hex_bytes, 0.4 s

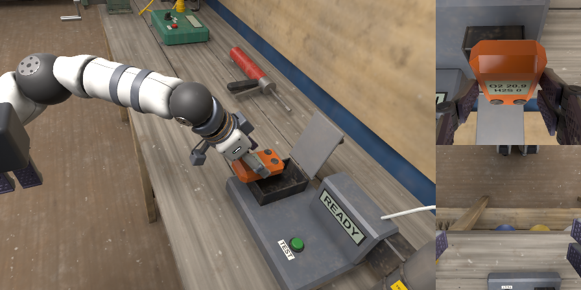R -167 253 123, 0 100 0, -38 0 92, 120. L 115 436 418, 59 77 25, -39 0 92, 64. Camera 586, 5 69 72, 100 -8 0

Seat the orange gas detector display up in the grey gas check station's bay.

8007FF8008008008000006EA7589607CE7FD7E9954
